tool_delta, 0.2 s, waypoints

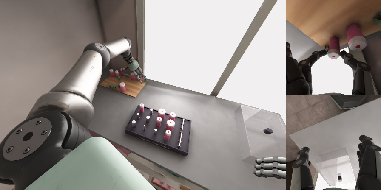R 450 440 57, 0 100 0, -76 0 65, 126, tips 0 -75 145, 23 74 147, 0 74 147, -23 74 147. L -34 520 780, 38 91 15, -42 2 91, 35, tips 0 27 145, 23 -103 129, 0 -26 146, -23 -101 131. Base. Head 40 44. Camera 589, 0 69 72, 100 0 0

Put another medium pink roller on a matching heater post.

R500500500500500500500 L500501500500500500492t500495500i500500500m500504500r500498499 B500500500
